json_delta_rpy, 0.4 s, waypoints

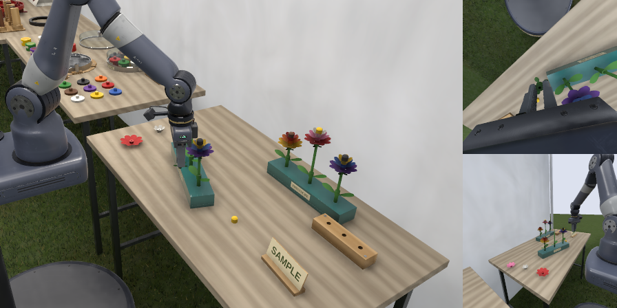R 367 -280 187, 0 -1 -100, 38 93 -1, 15. Base. Camera -164 -1253 876, 50 70 -51, 83 -55 6

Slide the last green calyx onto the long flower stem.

{"arm": {"position": {"x": 84.0, "y": 113.9, "z": 76.9}, "rotation": {"roll": 0.5, "pitch": -0.2, "yaw": 12.6}, "grip": 0.11}, "base": {"forward": 0.2, "left": -0.1, "turn_left": 0.0}}
